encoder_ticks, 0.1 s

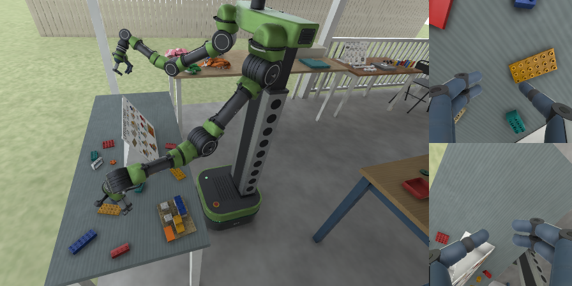R joints 34 51 68 39 -103 121, 660 -528 282, 0 0 -100, -76 -65 0, 30, tips 0 -24 130, 12 23 131, -12 23 130. L joints 19 41 51 38 -78 107, 710 365 72, 0 0 -100, 64 -77 0, 55, tips 0 37 145, 12 -36 146, -12 -35 146. Torso joints 577. Base. Camera 536 942 879, -28 -71 -65, -95 30 8
2434,2626,2826,2497,881,3419,30,0,-24,130,12,23,131,-12,23,130,2262,2512,2632,2478,1156,3270,55,0,37,145,12,-36,146,-12,-35,146,577,0,0,2048

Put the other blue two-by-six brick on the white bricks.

2434,2625,2828,2497,880,3420,31,0,-24,130,12,23,131,-12,23,131,2263,2511,2633,2479,1155,3270,55,0,36,145,12,-36,146,-12,-36,147,577,42,28,2045
